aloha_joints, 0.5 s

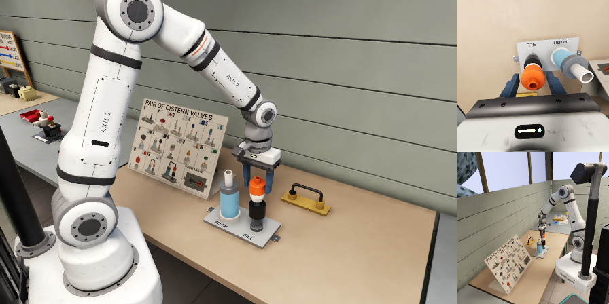R joints -3 18 119 0 43 -25, 497 22 170, 0 0 -100, -46 89 0, 58. Torso joints 541. Base. Camera 97 -591 679, 40 78 -48, 88 -46 -3
[-0.051, 0.315, 2.085, 0.000, 0.742, -0.431, 0.53, 0.541, 0.000, 0.000, 0.000]

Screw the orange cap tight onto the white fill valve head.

[-0.051, 0.315, 2.085, 0.000, 0.743, -1.329, 0.53, 0.541, 0.000, 0.000, 0.000]
